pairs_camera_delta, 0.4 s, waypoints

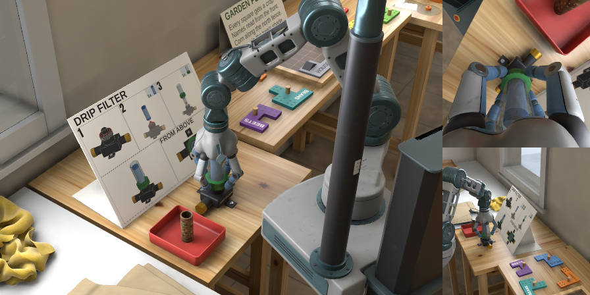R -12 76 1598, 0 80 60, -79 -37 49, 57, tips 0 -38 158, 37 0 158, 0 38 158, -39 0 157. Base. Camera 1099, 0 -80 -61

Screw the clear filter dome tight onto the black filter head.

position x=+0 y=+0 z=+0 rotation rx=+0.0 ry=+20.5 rz=+15.6 grip=-19 thumb thumb_x=+0 thumb_y=+18 thumb_z=-7 index index_x=-26 index_y=+0 index_z=-11 middle middle_x=+0 middle_y=-25 middle_z=-10 ring ring_x=+25 ring_y=+0 ring_z=-10 | base forward=+0 left=+0 turn_left=+0.0
